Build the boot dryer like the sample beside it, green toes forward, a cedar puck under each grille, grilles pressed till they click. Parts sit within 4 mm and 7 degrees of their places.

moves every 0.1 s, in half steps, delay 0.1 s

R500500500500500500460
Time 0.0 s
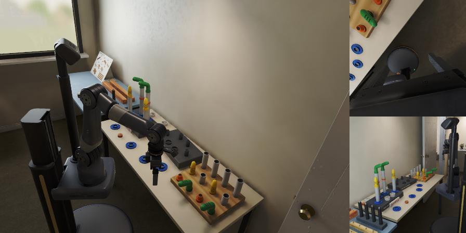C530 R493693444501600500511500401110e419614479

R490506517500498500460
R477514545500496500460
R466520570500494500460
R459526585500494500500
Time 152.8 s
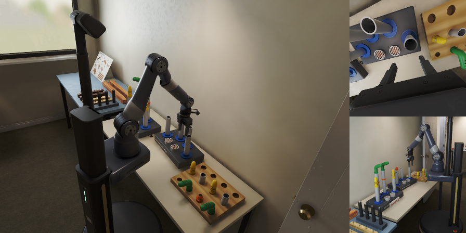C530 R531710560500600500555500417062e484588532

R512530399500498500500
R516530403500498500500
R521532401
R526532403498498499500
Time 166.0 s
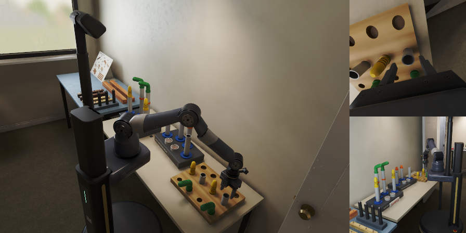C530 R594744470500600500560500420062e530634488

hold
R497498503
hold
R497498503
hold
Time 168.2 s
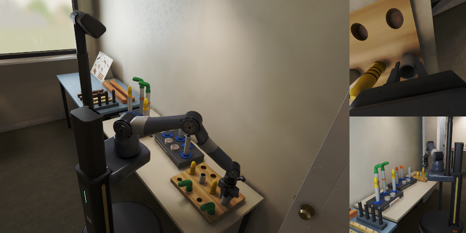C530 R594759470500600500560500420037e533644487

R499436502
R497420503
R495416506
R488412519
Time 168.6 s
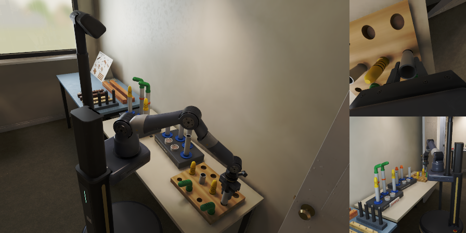C530 R594747470501600500560500420037e530636487

R484406536499502502500
R475412555
R469424571502502501500
R464436583502502501500
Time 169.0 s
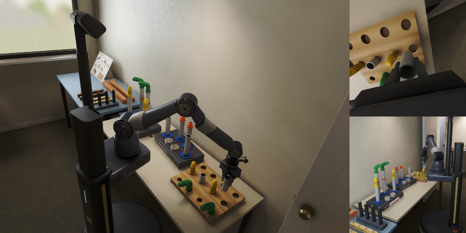C530 R591728478500600500559499420037e524621493

R462448589500502500500
R459456592500502500500
R458460593
R461462593502502501500
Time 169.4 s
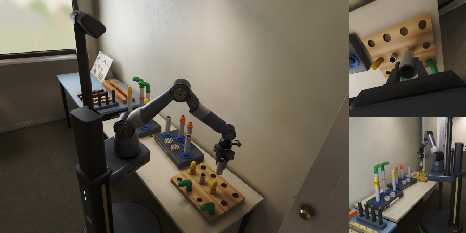C530 R583716497500600500558500419037e515608503

R459462595
R458462596500502500500
R459462595500502500500
R459462592500502500500
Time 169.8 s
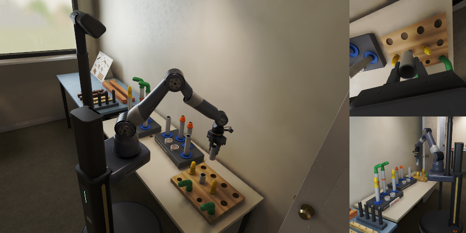C530 R575708519500600500557500418037e507599514

R459464592502502501500
R459462592502502501500
R461462593500502500500
R461464593500502500500
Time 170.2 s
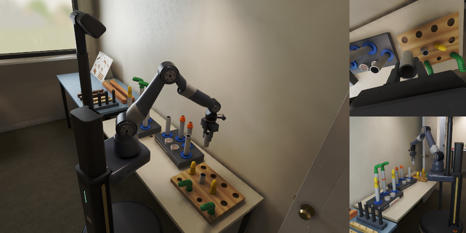C530 R566700539500600500555500417037e498594522

R459462595
R461462593502502501500
R459462595503504500500
R459464595
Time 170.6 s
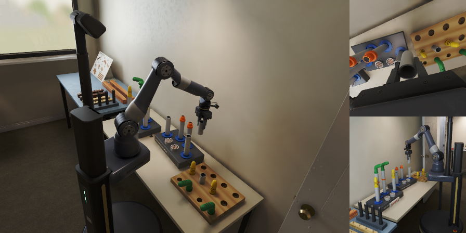C530 R558692560500600500554500416037e491591530

R459466592500502500500
R462470589
R467478580
R473492561
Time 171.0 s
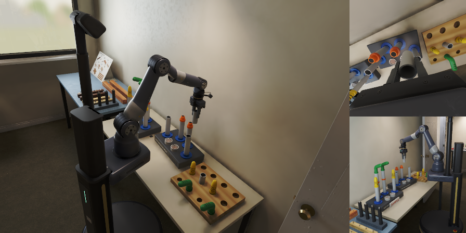C530 R549684581500600500553500415037e486591537

R480504544502502501500
R490506520
R496502505
hold
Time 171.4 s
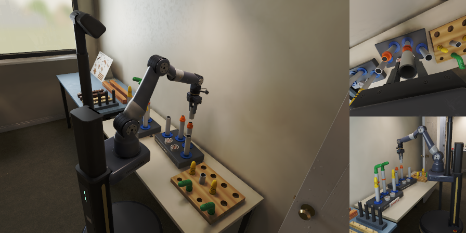C530 R545684592500600500552500414037e486593541

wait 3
R500498497
R501500496
hold
hold
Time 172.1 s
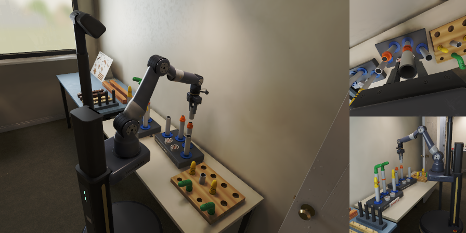C530 R545684592500600500552500415037e486593541

hold
R496518499500500497500
R494536500
R496536502
R498530499
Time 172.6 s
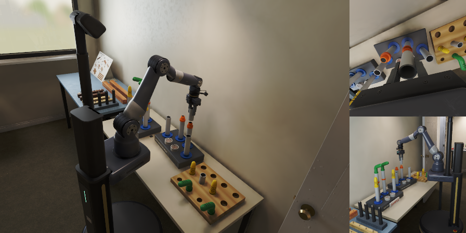C530 R544689592501600500552500414037e486593542

R500524497
R500522497
R498522499
R498522499
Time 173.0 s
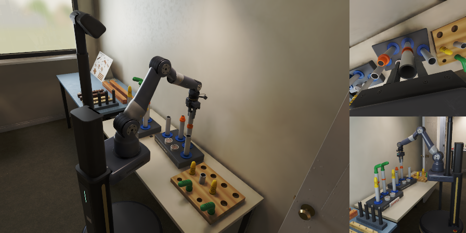C530 R544695592501600500552500414037e488595544

R498520499
R500516497
R500508497
hold
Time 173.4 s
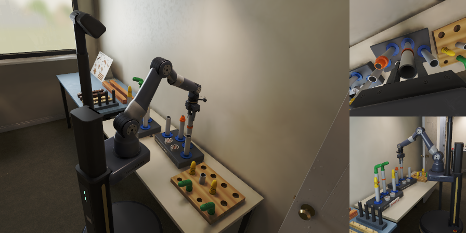C530 R544699592501600500552500414037e490596545

hold
R498500499500500500522
hold
hold
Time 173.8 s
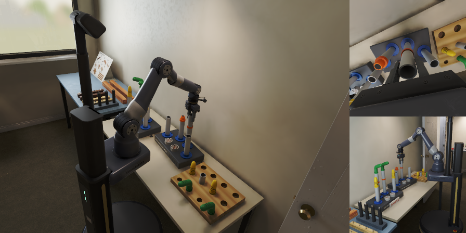C530 R544700592501600500552500414045e490596545

hold
hold
hold
R500480497
R500450497
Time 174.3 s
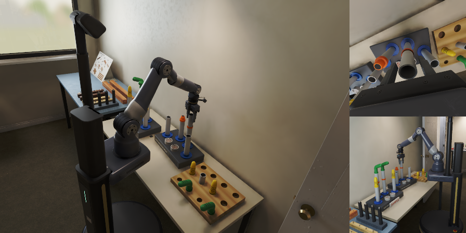C530 R544700592501600500552500414059e490596545

R500430494
R498426485500498500500
R496446459
R494482422500498500500
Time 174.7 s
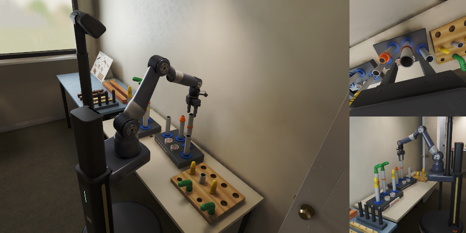C530 R544687590501600500552500415059e485592541

R492512400500498500500
R492532397500498500500
R494544398499496502500
R498548402
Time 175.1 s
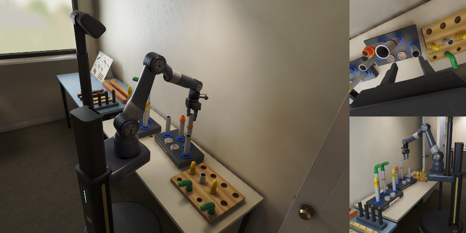C530 R543688571501600500554500416059e481587531

R505550403500498500500
R512550404500498500500
R519552405500496500500
R528552408
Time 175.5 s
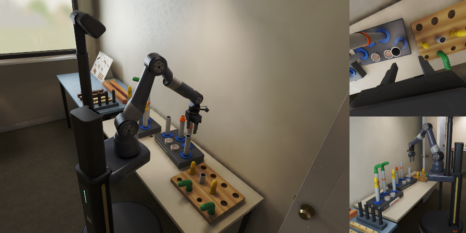C530 R544699550500600501555500417059e484587524

R535550411498498499500
R543548415498498499500
R549552418500496500500
R550556422
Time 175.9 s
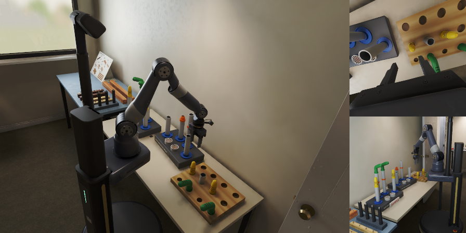C530 R551711530501600500557500418059e494591519

R547564429498498499500
R541574438498498499500
R535582448500496500500
R525582463
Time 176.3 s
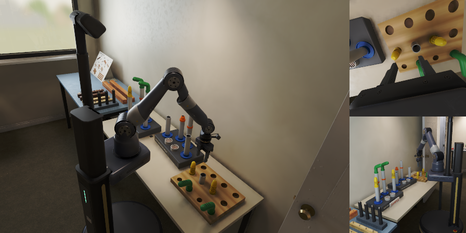C530 R561725514500600501559500419059e509601512

R514574478498498499500
R505562491
R500540497
R498516499
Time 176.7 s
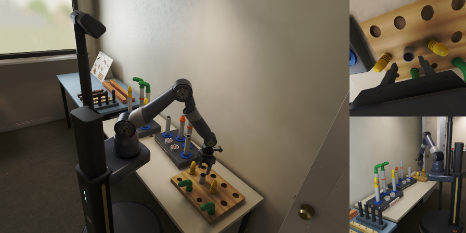C530 R565742509500600500561500420059e520612509

hold
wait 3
R499498502
hold
R499498502
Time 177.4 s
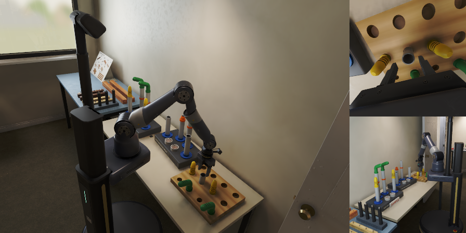C530 R565744509500600500560500420059e521614509

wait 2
R501536498
R503570497
R500570497
R498552499
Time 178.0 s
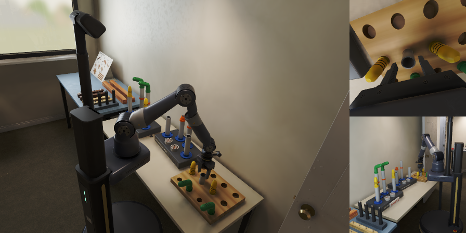C530 R566752508500600500560500420059e525619509

R498528499
R497508500
hold
hold
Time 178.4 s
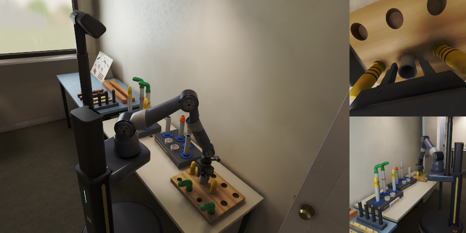C530 R566759508500600500560500420059e528625509

R498498499500500500468
hold
hold
hold
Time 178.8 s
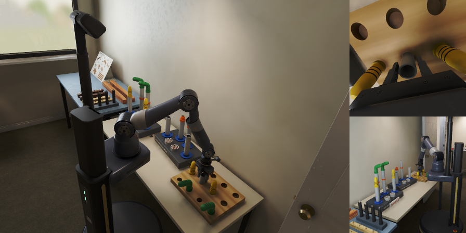C530 R566759508500600500560500420045e528625509

R499500502
hold
R499494502
R500468500
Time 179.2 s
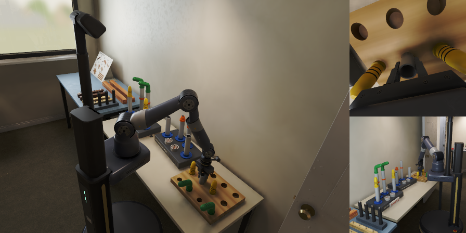C530 R566759508500600500560500420037e528625509

R500438500
R497422503
R493420508
R484416521500502500500
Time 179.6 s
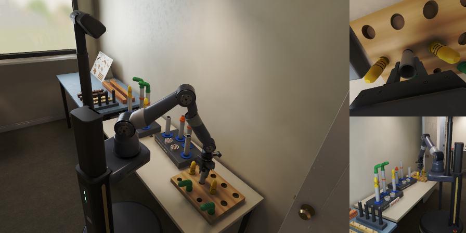C530 R566748509500600500560500420037e522616509

R477410535
R468412549500504500500
R462416555
R460420561
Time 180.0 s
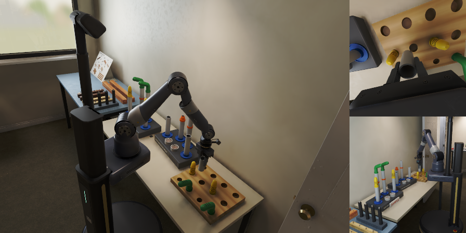C530 R561729516501600500559500419037e510602513

R459424565502504501500
R458430569
R458434572500504500500
R457440576
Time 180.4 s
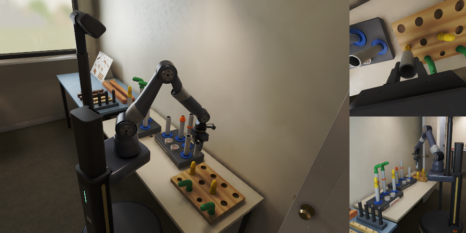C530 R552712530501600500557500418037e496592519

R457444579500502500500
R456448584502502501500
R456452586502504501500
R457458588
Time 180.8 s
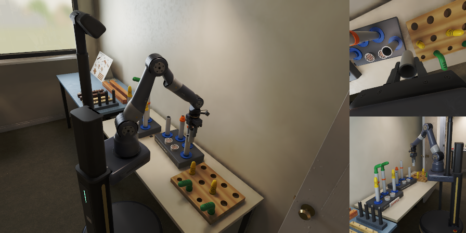C530 R543699548501600500555500417037e483586524

R460460590500502500500
R465464592500504500500
R471466594
R478468598502502501500
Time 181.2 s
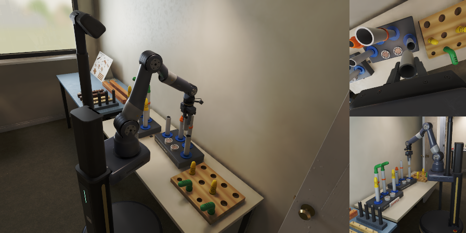C530 R534690569501600500553499415037e476584529

R485472602
R494478601
R501482602
R505486600
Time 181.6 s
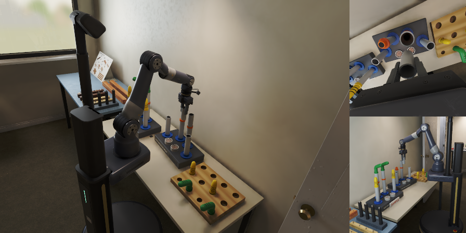C530 R531684591500600500552500415037e477587538

R506494588
R504504568
R504512544
R503510521
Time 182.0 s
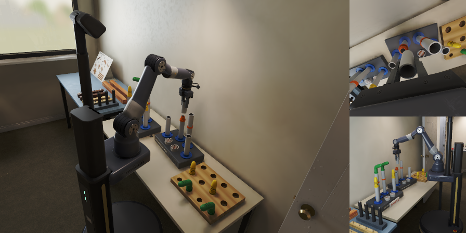C530 R532683610500600500552500415037e481594550

hold
R498498499501500498500
hold
R500502497
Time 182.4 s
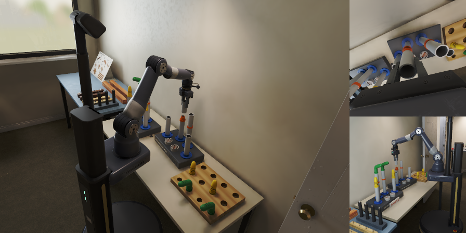C530 R532685613500600500552500415037e482596552

R496516499
R491532498
R493536499
R497530497
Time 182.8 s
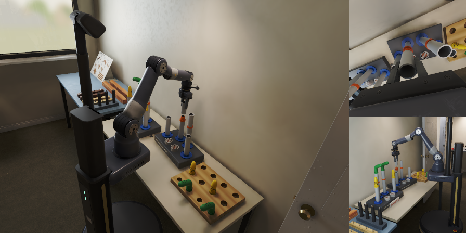C530 R531688614501600500552500415037e483597553

R500524497
R500522497
R498522499
R498522499
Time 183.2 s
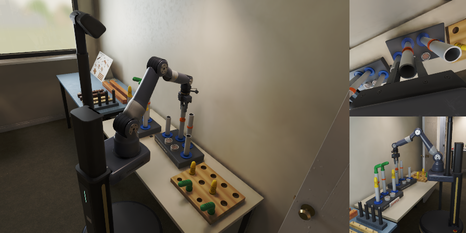C530 R531695614501600500552500415037e484598554

R500520497
R500516497
hold
hold
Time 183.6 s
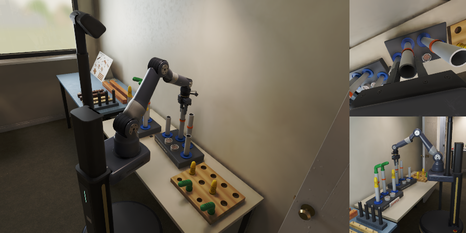C530 R531699614501600500552500415037e485600556

R500502497500500500522
hold
hold
hold
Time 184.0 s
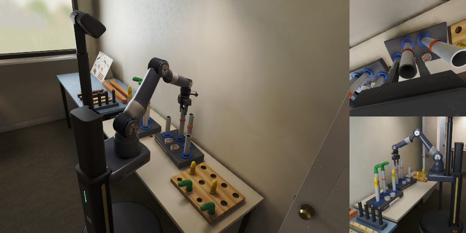C530 R531700614500600500552500415044e485600556

hold
hold
R498492499
R498466499
R500438497
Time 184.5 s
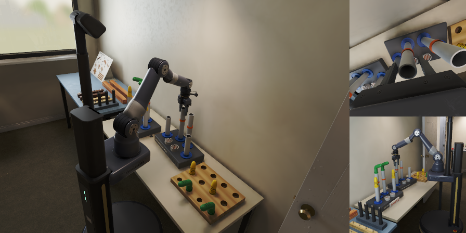C530 R531699614500600500552500415059e485600556

R501426490
R504432477
R509458444
R514486411499498502500
